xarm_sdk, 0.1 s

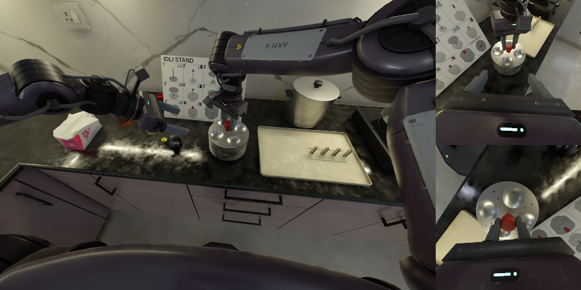R 562 16 1027, 1 0 -100, 65 76 0, 32. L 473 166 1114, 38 -66 -64, -87 -50 0, 90. Base. Head 6 52. Camera 130 10 1448, 61 7 -79, 11 -99 0
right.set_servo_cartesian([561.9, 15.5, 1026.5, 179.9, 0.3, 139.8])
right.set_gripper_position(251)
left.set_servo_cartesian([472.9, 165.5, 1114.2, -179.7, -50.0, -60.3])
left.set_gripper_position(695)
base.move(0.0, 0.0, 0.0)
head.move(6.2, 51.7)

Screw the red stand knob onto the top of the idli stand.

right.set_servo_cartesian([563.7, 15.3, 1024.3, 179.8, 0.3, 139.8])
right.set_gripper_position(3)
left.set_servo_cartesian([473.3, 165.5, 1114.0, -179.8, -50.0, -60.3])
base.move(-0.1, 0.1, 0.0)
